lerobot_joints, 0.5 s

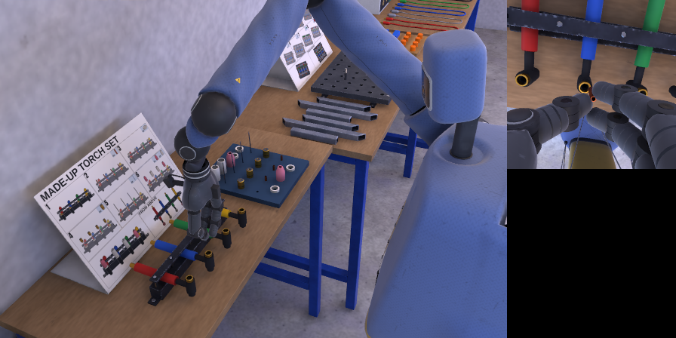R joints 133 -1 -106 107 -65 35 -80, 561 209 127, 4 -6 -100, 17 -98 7, 0, tips 0 -10 176, 15 10 178, -15 5 177. Torso joints 506. Base. Camera -79 963 998, 45 -68 -58, -86 -52 -5
{"j1.pos": 132.9, "j2.pos": -1.2, "j3.pos": -105.7, "j4.pos": 107.3, "j5.pos": -65.1, "j6.pos": 35.0, "j7.pos": -80.3, "grip.pos": 0, "thumb_x.pos": 0.0, "thumb_y.pos": -10.4, "thumb_z.pos": 176.3, "index_x.pos": 15.2, "index_y.pos": 10.0, "index_z.pos": 178.3, "middle_x.pos": -15.2, "middle_y.pos": 5.4, "middle_z.pos": 176.8, "t1.pos": 505.6, "forward.pos": 0.0, "left.pos": 0.0, "turn_left.pos": 0.0}

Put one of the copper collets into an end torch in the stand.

{"j1.pos": 132.5, "j2.pos": -10.8, "j3.pos": -103.9, "j4.pos": 98.4, "j5.pos": -66.4, "j6.pos": 36.5, "j7.pos": -74.1, "grip.pos": 0, "thumb_x.pos": 0.0, "thumb_y.pos": -6.6, "thumb_z.pos": 174.3, "index_x.pos": 15.2, "index_y.pos": 5.0, "index_z.pos": 176.3, "middle_x.pos": -15.2, "middle_y.pos": 4.7, "middle_z.pos": 176.3, "t1.pos": 505.6, "forward.pos": 0.0, "left.pos": 0.0, "turn_left.pos": 0.0}
